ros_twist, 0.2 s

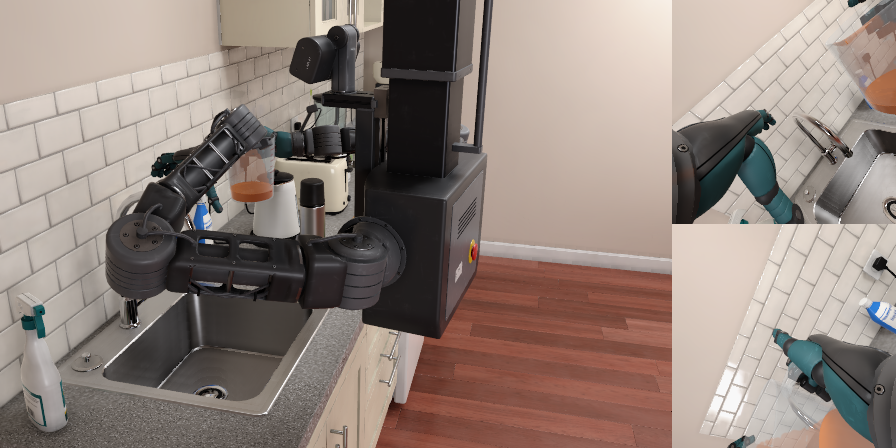R 502 -170 1364, 37 92 10, 92 -34 -21, 0, tips 67 94 79, 21 46 62, 4 45 55, -12 42 48. L 471 71 1307, 30 3 -95, -93 24 -28, 96, tips 15 37 106, 21 -129 107, 4 -131 108, -12 -131 105. Base. Camera -323 1161 1733, 37 -86 -35, -92 -39 0

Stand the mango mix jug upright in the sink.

right_twist: {linear: {x: -0.106, y: 0.083, z: -0.143}, angular: {x: 0.03, y: 0.00, z: 0.64}}
right_gripper: {position: 0.000}
right_thumb: {thumb_x: 0.000, thumb_y: 0.000, thumb_z: 0.000}
right_index: {index_x: 0.000, index_y: 0.000, index_z: 0.000}
right_middle: {middle_x: 0.000, middle_y: 0.000, middle_z: 0.000}
right_ring: {ring_x: 0.000, ring_y: 0.000, ring_z: 0.000}
left_twist: {linear: {x: 0.000, y: 0.000, z: 0.000}, angular: {x: 0.00, y: 0.00, z: 0.00}}
left_gripper: {position: 0.095}
left_thumb: {thumb_x: 0.000, thumb_y: 0.000, thumb_z: 0.000}
left_index: {index_x: 0.000, index_y: 0.000, index_z: 0.000}
left_middle: {middle_x: 0.000, middle_y: 0.000, middle_z: 0.000}
left_ring: {ring_x: 0.000, ring_y: 0.000, ring_z: 0.000}
cmd_vel: {linear: {x: 0.000, y: 0.000}, angular: {z: 0.00}}
